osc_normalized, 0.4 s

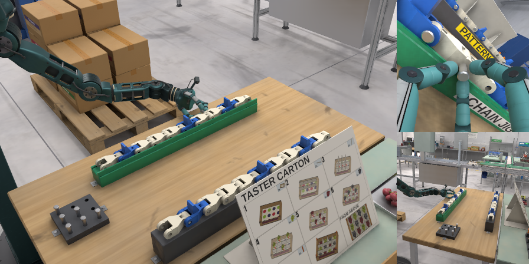R 614 -411 59, -1 -100 2, -96 2 28, 19, tips 0 -17 152, 16 9 152, -16 9 152. Base. Camera -151 -1472 921, 46 66 -59, 80 -60 -4

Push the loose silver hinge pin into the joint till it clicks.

[-0.004, 0.037, -0.005, 0.006, 0.021, 0.007, 0.71, 0.000, -0.012, 0.000, 0.000, 0.000, 0.000, 0.000, 0.000, 0.000, 0.000, 0.000, 0.000]
